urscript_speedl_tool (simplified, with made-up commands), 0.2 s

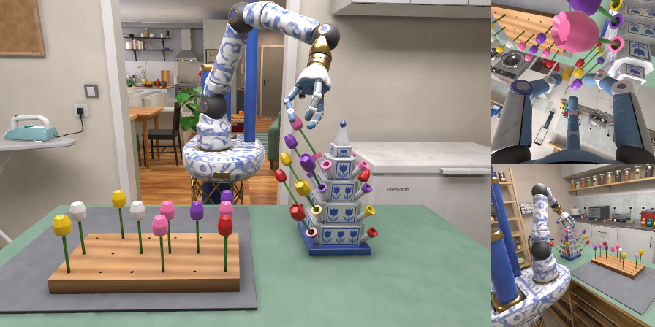R 151 112 790, -28 83 -49, 91 7 -40, 41, tips 0 -28 147, 25 14 146, -25 15 147. Base. Camera 452, 0 28 96, 100 -1 0

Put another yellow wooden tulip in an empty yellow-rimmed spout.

speedl(in_tool([-0.150, -0.143, 0.126, 0.00, 0.20, 0.12]), a=5)
rq_move(181)
set_thumb([0.000, 0.000, 0.000])
set_index([0.000, 0.000, 0.000])
set_middle([0.000, 0.000, 0.000])
set_base([0.000, 0.000, 0.00])
